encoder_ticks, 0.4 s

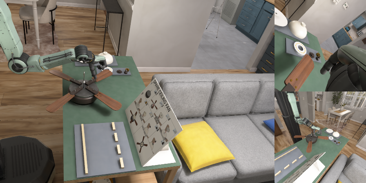R joints 19 6 107 35 -78 -60, 608 -44 165, 27 -4 -96, 73 66 18, 51, tips 19 9 149, 19 105 150, 8 53 90, -14 48 79. Torso joints 803. Base. Camera 172 -1248 1014, 43 68 -60, 89 -42 16
2260,2117,3268,2443,1158,1361,51,19,9,149,19,105,150,8,53,90,-14,48,79,803,0,0,2048

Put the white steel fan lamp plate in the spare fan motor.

2135,2120,3242,2441,1238,1390,35,19,19,149,20,91,150,8,53,89,-14,48,80,803,0,0,2048
